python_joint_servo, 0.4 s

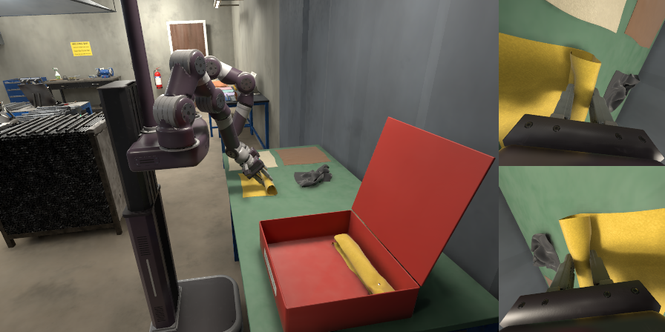R joints -54 34 95 28 -97 32 55, 397 73 40, 65 0 -76, -76 1 -65, 31. L joints 2 51 53 100 -2 -64 -90, 396 193 41, 64 -1 -77, 77 0 64, 31. Torso joints 873. Base. Camera 187 -1088 631, 10 91 -40, 99 -13 -4
right.servo_j([-0.937, 0.602, 1.662, 0.491, -1.697, 0.554, 0.959])
right.gripper.move(0.031)
left.servo_j([0.029, 0.884, 0.930, 1.742, -0.035, -1.113, -1.576])
left.gripper.move(0.031)
torso.move(0.873)
base.move(0.000, 0.000, 0.000)

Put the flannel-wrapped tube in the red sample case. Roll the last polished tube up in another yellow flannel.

right.servo_j([-0.965, 0.645, 1.605, 0.559, -1.744, 0.571, 1.046])
right.gripper.move(0.021)
left.servo_j([0.024, 0.919, 0.951, 1.722, -0.020, -1.147, -1.577])
left.gripper.move(0.022)
torso.move(0.875)
